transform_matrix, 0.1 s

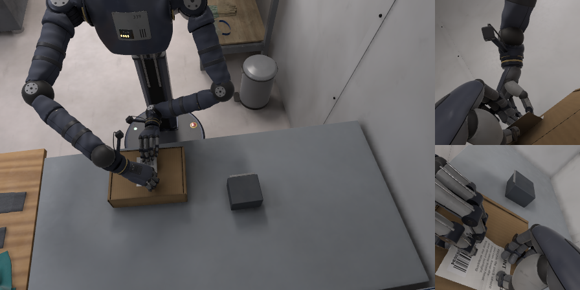R 601 11 99, 0 0 -100, 20 98 0, 19, tips 15 31 124, 21 64 125, 4 65 125, -13 66 121, -28 69 109. L 521 10 118, 91 -2 -42, -42 9 -90, 16, tips 15 -30 125, 21 -60 125, 4 -61 126, -12 -61 121, -27 -63 110. Base. Camera 1089 205 1196, -49 7 -87, 9 100 3
right matrix: -0.979 0.202 0.000 0.601 0.202 0.979 0.004 0.011 0.001 0.004 -1.000 0.099; gripper: 0.019; thumb: 0.015 0.031 0.124; index: 0.021 0.064 0.125; middle: 0.004 0.065 0.125; ring: -0.013 0.066 0.121; little: -0.028 0.069 0.109
left matrix: -0.052 -0.417 0.907 0.521 -0.996 0.088 -0.016 0.010 -0.073 -0.904 -0.420 0.118; gripper: 0.016; thumb: 0.015 -0.030 0.125; index: 0.021 -0.060 0.125; middle: 0.004 -0.061 0.126; ring: -0.012 -0.061 0.121; little: -0.027 -0.063 0.110
base: 0.000 0.000 0.000

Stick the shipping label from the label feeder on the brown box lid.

right matrix: -0.980 0.201 -0.002 0.601 0.201 0.980 0.000 0.010 0.001 0.000 -1.000 0.095; gripper: 0.020; thumb: 0.015 0.030 0.124; index: 0.021 0.063 0.125; little: -0.027 0.069 0.109
left matrix: -0.052 -0.418 0.907 0.518 -0.996 0.088 -0.016 0.011 -0.074 -0.904 -0.421 0.120; gripper: 0.014; thumb: 0.014 -0.032 0.124; middle: 0.004 -0.061 0.125
